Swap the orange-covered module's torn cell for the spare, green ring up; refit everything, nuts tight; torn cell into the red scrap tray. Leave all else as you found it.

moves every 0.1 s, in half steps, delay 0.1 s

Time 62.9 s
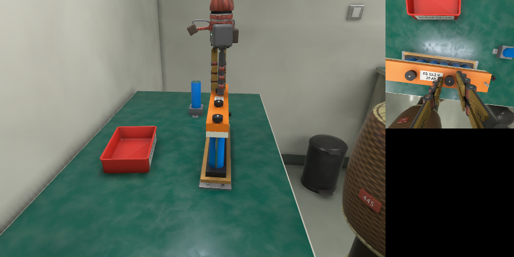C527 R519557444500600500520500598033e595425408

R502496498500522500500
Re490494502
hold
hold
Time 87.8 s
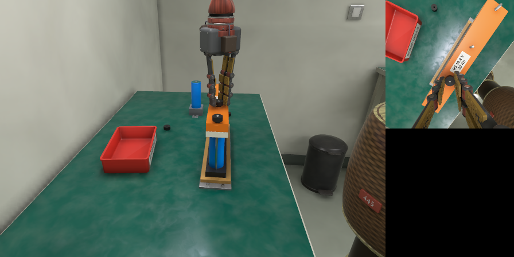C527 R516557420500600500578500563023e596423398

R504496498500434500500
hold
hold
hold
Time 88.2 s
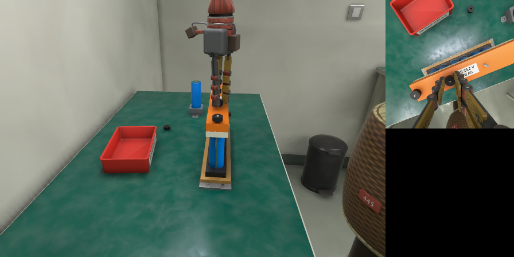C527 R516557420500600500547500588029e596423398

hold
hold
hold
R502496498500546500500
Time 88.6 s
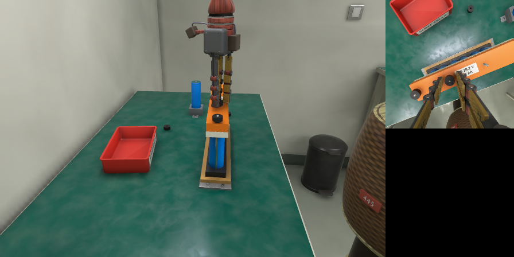C527 R516557420500600500551500586034e596423398

R502496498502592500500
R502496500502610500500
R502498498502610502500
R502498498502610502500
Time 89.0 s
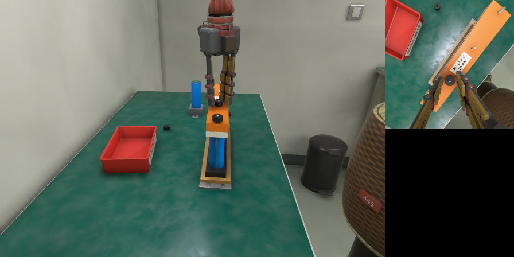C527 R516557420500600500598500522034e596423398

R504496498500612500500
R502494500500612500500
R502496500500610500500
R502498498502610500500
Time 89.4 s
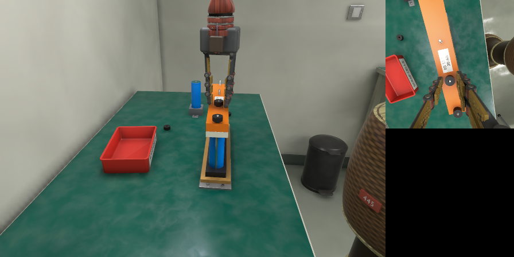C527 R516557420500600500581500442034e596423398

R504498498502612500500
R502496498502612500500
R502496498500610502500
R502496498500610502500
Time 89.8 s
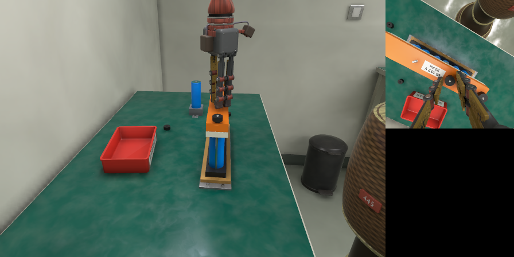C527 R516557420500600500522500402034e596423398

R504496498500612500500
R502496500502612500500
R502496500502610500500
R502496498500610500500
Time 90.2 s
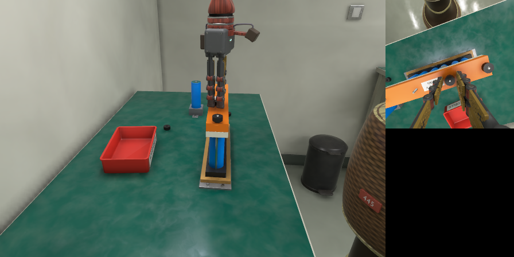C527 R516557420500600500442500419034e596423398

R504496498500610500500
R504496498500612500500
R502496498502612502500
R502496498502610502500
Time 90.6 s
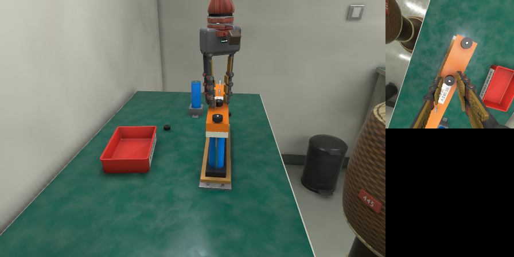C527 R516557420500600500400500499034e596423398

R504496498500610500500
R502496498500612500500
R502498498502612500500
R502498498502610500500
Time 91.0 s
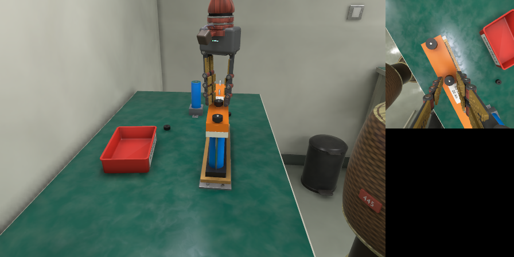C527 R516557420501600500433500574034e596423398

R504496498500610502480
R504496498500610502500
R504496498502604500500
R502496498502564500500
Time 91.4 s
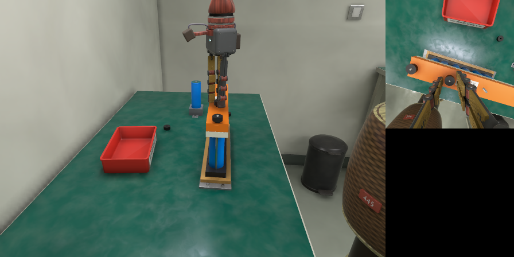C527 R516557420500600500503500600033e596423398

R500496498500522500500
hold
hold
hold
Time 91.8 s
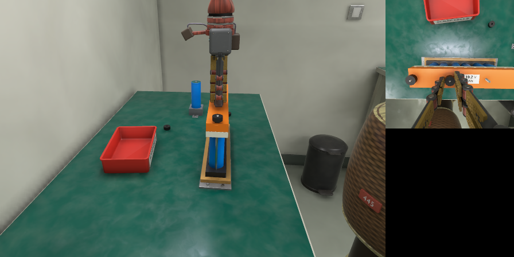C527 R516557420500600500507500600024e596423398

hold
R504498500500454500500
R504496500500408500500
R502496500500390500500
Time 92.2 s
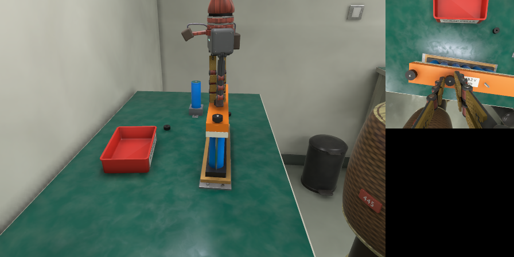C527 R516557420500600500474500596023e596423398

R502498500500388500500
R502496500498388500500
R502496500498388500500
R502496500498390500500
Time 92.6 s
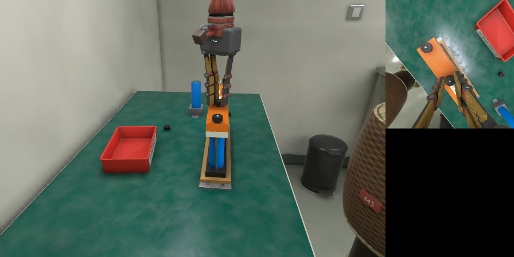C527 R516557420500600500411500545023e596423398

R502496500500390500500
R502496500500388500500
R500496500500388500500
R500496500500388500500
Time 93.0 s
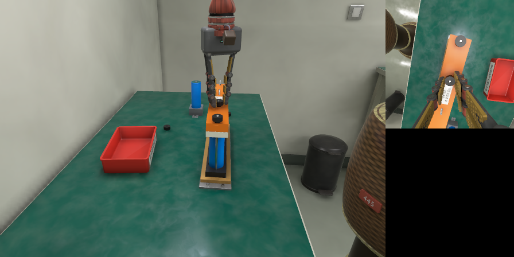C527 R516557420500600500407500464023e596423397

R500496500498390500500
R500496500498390498500
R500496498500388500500
R502496498500388500500
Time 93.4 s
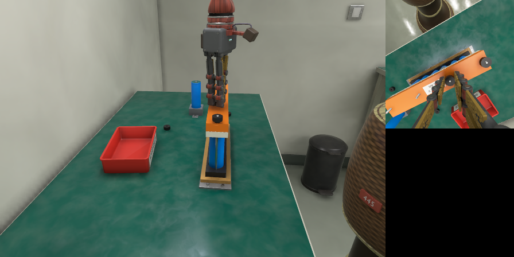C527 R516557420500600500475500403023e596423398

R502496498500390500500
R502496498500390500500
R502496498500388500500
R502496498498388500500
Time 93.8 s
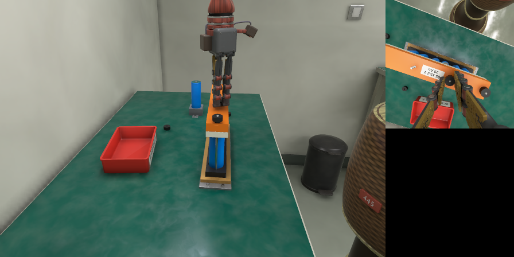C527 R516557420500600500546500411023e596423397

R502496498498388500500
R502496498498388500500
R502496498498390500500
R502496498498390500500
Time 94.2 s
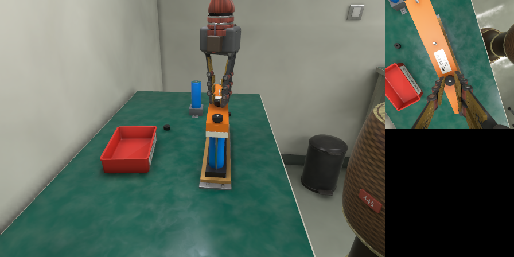C527 R516557420500600500599500485023e596423398

R502496498500388500500
R504496498500388500500
R504496498500390500500
R502496498500390498500
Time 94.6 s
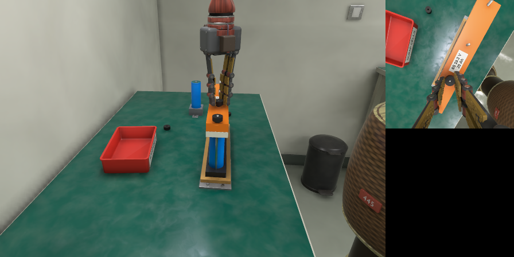C527 R516557420500600500578500563023e596423397

R502496500500396498511
R504496500500434500500
Re486496503
hold
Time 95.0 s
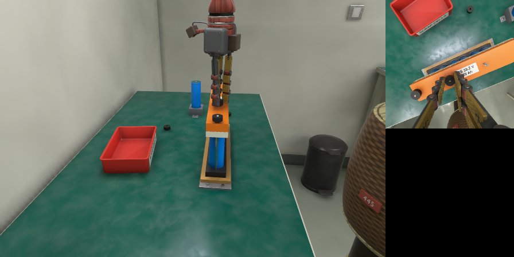C527 R516557420500600500547500588024e596423398

hold
R502498498500500500500
R502498498
hold
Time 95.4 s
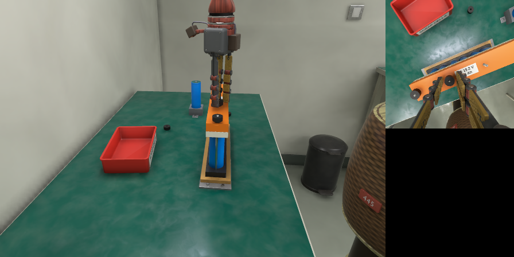C527 R516557420500600500547500588034e596423398

hold
R502496498500546500500
R504496498500594500500
R504496498500610500500
R502496498502610500500
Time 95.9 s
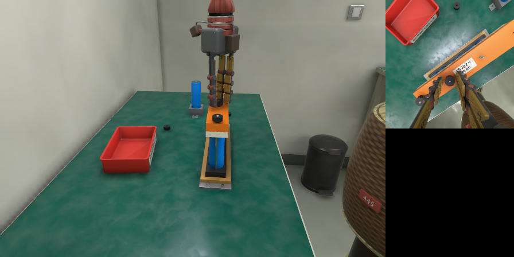C527 R516557420500600500581500559034e596423398

R502496498502612500500
R502498498500612500500
R502498498500610500500
R504496500502610500500
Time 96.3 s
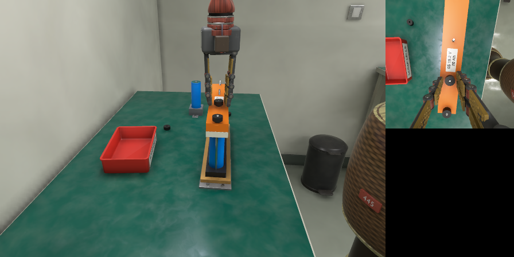C527 R516557420500600500595500470034e595423398

R504496498502612500500
R502496498502612500500
R502496498500610500500
R502496498500610502500
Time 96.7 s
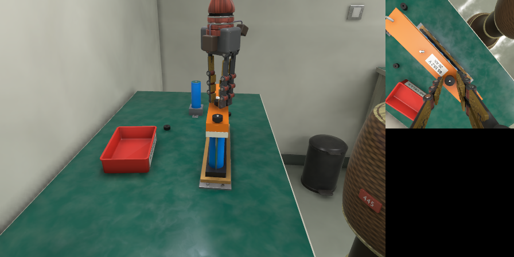C527 R516557420500600500541500409034e596423398

R504496500502612502500
R504496498502612500500
R502496498500610500500
R502498498500610500500
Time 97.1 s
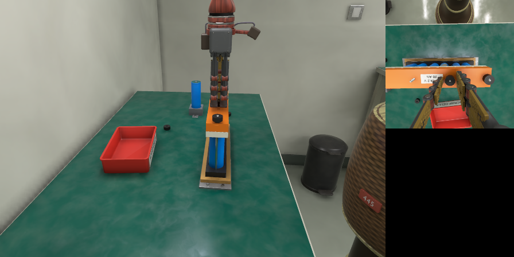C527 R516557420500600500460500408034e596423398

R502498498500610500500
R502496498500610500500
R502496498502612500500
R504496498502612500500
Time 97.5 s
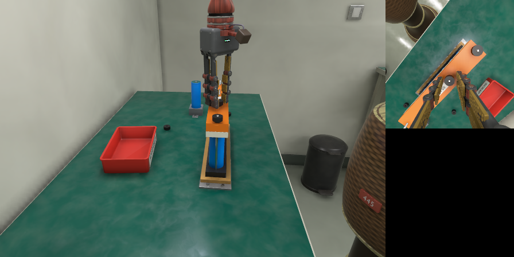C527 R516557420500600500409500458034e596423398

R504496498502610502500
R502496500500610502500
R502496498500612502500
R502496498500612500500
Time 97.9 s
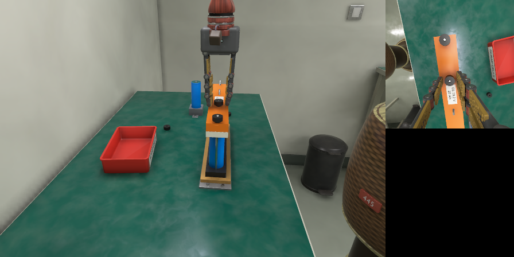C527 R516557420500600500408500540034e596423398

R502496498502610500500
R502496498502610500480
R504496498500610500500
R504496498500604502500
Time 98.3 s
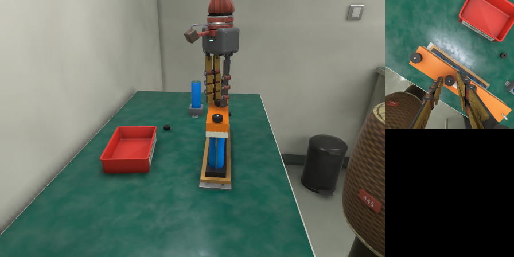C527 R516557420500600500478500598034e596423398

R502498500502566500500
Re488496499
R502496498500502500500
hold
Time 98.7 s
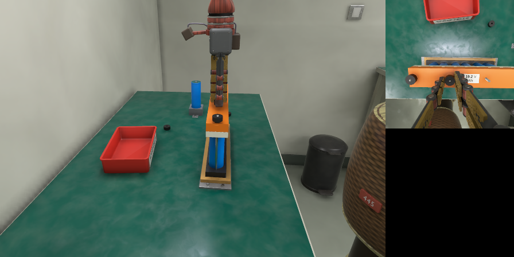C527 R516557420501600500507500600024e595423398

R502496500
hold
hold
R502496500500454502500
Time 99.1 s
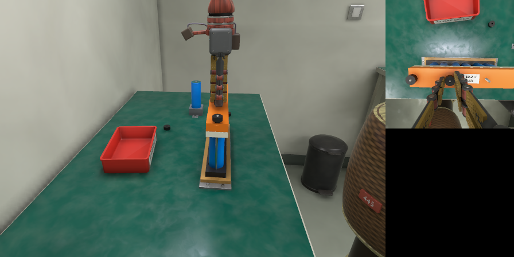C527 R516557420500600500507500600023e595423398

R502496500500408502500
R502496500500390500500
R502496500500388500500
R502496500500388500500
